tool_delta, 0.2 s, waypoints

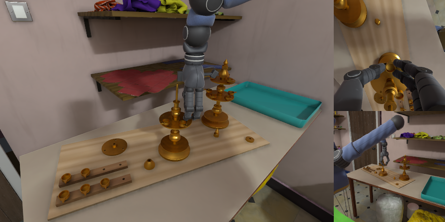R 86 299 523, 0 100 0, 11 0 -99, 18, tips 0 -21 177, 15 19 179, -15 19 178. Camera 478, 1 49 87, 100 -2 0

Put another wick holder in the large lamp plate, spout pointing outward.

R500500500500500500485t500505498i500495498m500497499
